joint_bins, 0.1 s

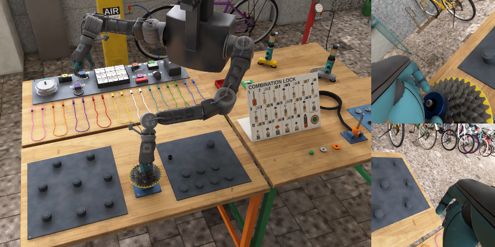R joints 73 86 -47 123 75 -89 49, 459 -399 382, -1 0 -100, 97 -26 -1, 38, tips 15 11 114, 15 83 114, 6 44 74, -10 40 66. L joints 70 6 -76 60 31 -80 78, 689 12 118, 1 -1 -100, -93 -37 0, 26, tips 16 -18 107, 16 -76 108, 6 -44 74, -10 -40 66. Torso joints 384. Base. Camera 1618 552 1303, -71 -27 -65, -37 93 2

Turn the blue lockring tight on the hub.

128 128 128 128 128 128 128 100 128 128 128 128 128 128 128 128 128 128 128 128 136 115 118 106 139 120 150 53 127 135 127 127 121 127 128 128 128 128 128 128 129 128 128 128
